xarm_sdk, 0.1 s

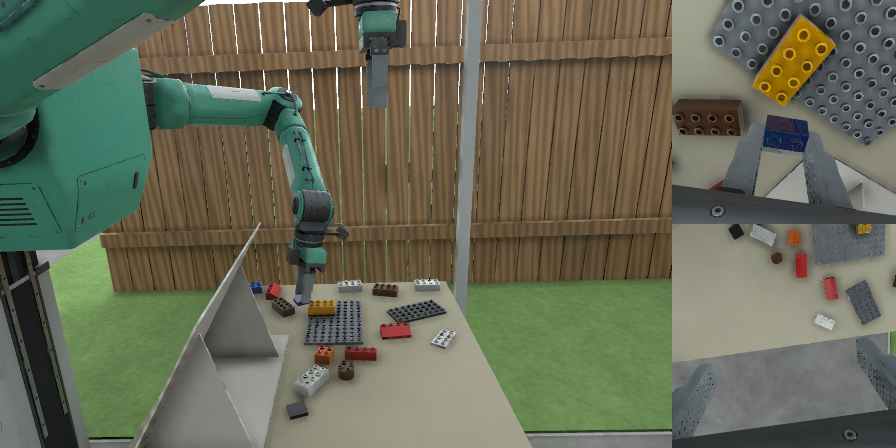R 579 7 504, 0 0 -100, 0 100 0, 110. L 423 212 70, -16 -7 -98, 40 -91 0, 31. Base. Camera 512 -731 521, -1 96 -29, 100 0 -4
right.set_servo_cartesian([578.5, 7.3, 503.7, -179.9, -0.1, 180.0])
right.set_gripper_position(850)
left.set_servo_cartesian([422.9, 211.5, 69.8, 179.8, 10.0, 23.8])
left.set_gripper_position(237)
base.move(0.0, 0.0, 0.0)

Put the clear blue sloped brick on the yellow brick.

right.set_servo_cartesian([578.7, 7.1, 503.5, -180.0, -0.1, 180.0])
left.set_servo_cartesian([449.5, 223.6, 75.7, 179.8, 9.6, 7.8])
left.set_gripper_position(0)
base.move(0.1, 0.2, 0.0)
